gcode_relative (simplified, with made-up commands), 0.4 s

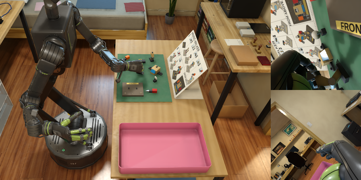R 218 -539 1097, 87 49 4, 49 -87 10, 96, tips 15 -12 123, 21 106 124, 4 106 125, -13 107 122, -28 104 102. L 504 92 885, 30 85 -44, -94 34 2, 10, tips 17 -30 123, 18 -65 125, 6 -45 62, -11 -43 56, -22 -42 51. Base. Camera 383 -1183 1963, 6 69 -72, 100 -4 4

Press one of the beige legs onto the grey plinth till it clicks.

T2 G91 G1 X-1.4 Y-0.2 Z-7.7 A0.6 B0.0 C0.0 S0.0
T2 M100 (thumb) -1.2 13.8 7.4
T2 M100 (index) -1.9 -12.6 6.6
